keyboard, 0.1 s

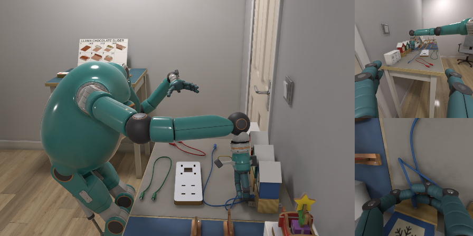R 196 599 829, 7 94 -34, 5 34 94, 0, tips 0 -11 129, 12 3 130, -12 10 130. L 19 476 1570, 22 7 -97, -97 13 -21, 126, tips 0 75 145, 12 -74 147, -12 -74 147. Base. Camera 623, -1 37 93, 100 2 0

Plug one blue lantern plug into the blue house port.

R> e1
